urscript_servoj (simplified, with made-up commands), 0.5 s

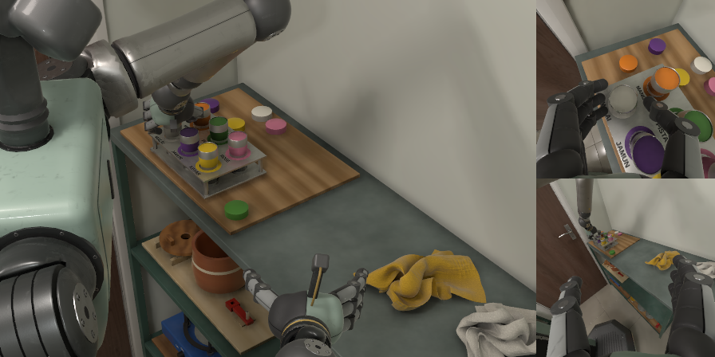R joints 14 40 0 140 -72 10 166, 386 -43 318, 15 94 -30, 97 -19 -13, 126, tips 0 -75 145, 23 74 147, 0 74 147, -23 74 147. L joints 102 23 126 113 9 -30 -29, 218 762 106, -1 70 -71, 100 0 -2, 55, tips 0 35 145, 23 -33 146, 0 -38 147, -23 -34 146. Torso joints 807. Base. Camera 247 -916 1122, 9 81 -58, 99 -12 -2
right: servoj([0.2449, 0.6899, 0.0073, 2.4516, -1.2553, 0.1718, 2.9054])
right: rq_move(0)
right: set_thumb([0.000, -0.075, 0.145])
right: set_index([0.023, 0.074, 0.147])
right: set_middle([0.000, 0.074, 0.147])
right: set_ring([-0.023, 0.074, 0.147])
left: servoj([1.7876, 0.3948, 2.1948, 1.9806, 0.1644, -0.5242, -0.5059])
left: rq_move(143)
left: set_thumb([0.000, 0.035, 0.145])
left: set_index([0.023, -0.033, 0.146])
left: set_middle([0.000, -0.038, 0.147])
left: set_ring([-0.023, -0.034, 0.146])
set_torso([0.807])
set_base([0.000, 0.000, 0.0000])

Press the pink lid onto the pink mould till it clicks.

right: servoj([0.2441, 0.6902, 0.0082, 2.4518, -1.2551, 0.1724, 2.9052])
left: servoj([1.8462, 0.3639, 2.1160, 2.0263, 0.2306, -0.5046, -0.5593])
left: rq_move(145)
left: set_thumb([0.000, 0.037, 0.144])
left: set_index([0.023, -0.035, 0.147])
left: set_middle([0.000, -0.036, 0.147])
left: set_ring([-0.023, -0.035, 0.146])
set_base([0.000, 0.000, -0.0003])
